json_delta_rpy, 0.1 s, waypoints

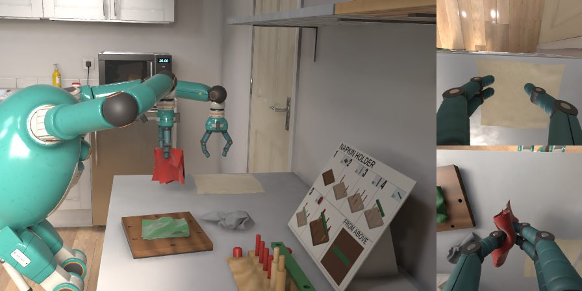R 436 -216 175, 1 0 -100, -5 100 0, 0, tips 0 -8 146, 12 6 147, -12 7 147. L 660 87 99, 0 1 -100, 100 -4 0, 50, tips 0 34 145, 12 -33 147, -12 -33 147. Base. Camera 305 -1797 559, 19 96 -22, 98 -18 3

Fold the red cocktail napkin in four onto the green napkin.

{"right": {"position": {"x": -9.2, "y": -97.1, "z": 4.0}, "rotation": {"roll": 0.2, "pitch": -0.5, "yaw": -2.1}, "thumb": {"thumb_x": 0.0, "thumb_y": 17.5, "thumb_z": -9.2}, "index": {"index_x": 0.0, "index_y": -12.5, "index_z": -5.9}, "middle": {"middle_x": 0.0, "middle_y": -14.3, "middle_z": -6.4}}, "left": {"position": {"x": -1.0, "y": -1.0, "z": 0.4}, "rotation": {"roll": 0.1, "pitch": 0.0, "yaw": -0.7}, "thumb": {"thumb_x": 0.0, "thumb_y": -0.3, "thumb_z": 0.0}, "index": {"index_x": 0.0, "index_y": -0.1, "index_z": -0.1}, "middle": {"middle_x": 0.0, "middle_y": -0.3, "middle_z": 0.3}}, "base": {"forward": 0.0, "left": 0.2, "turn_left": 0.0}}
